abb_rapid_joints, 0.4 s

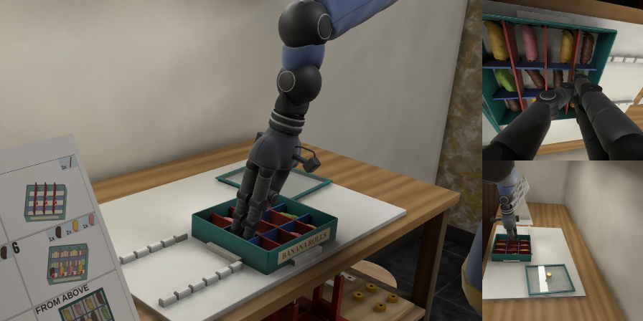R joints 96 31 -112 124 -62 -15 88, 613 -34 62, 14 17 -98, -3 98 17, 0, tips 0 23 173, 15 28 192, -15 29 192. Torso joints 660. Base. Camera -30 718 533, 63 -69 -34, -72 -69 5
MoveAbsJ [95.7,31.4,-111.7,124.3,-61.7,-14.6,88.3], vmax, fine, tool0;
g_MoveTo 0.0;
Set_thumb [0.0,23.3,173.0];
Set_index [15.2,28.1,191.7];
Set_middle [-15.2,29.1,191.7];
Set_torso [660.2];
Set_base [0.0,0.0,0.0];

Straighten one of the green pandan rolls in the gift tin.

MoveAbsJ [95.5,30.9,-112.2,124.0,-61.2,-14.9,88.3], vmax, fine, tool0;
Set_thumb [0.0,45.5,158.1];
Set_index [15.2,15.5,189.7];
Set_middle [-15.2,19.2,190.7];
Set_torso [664.5];
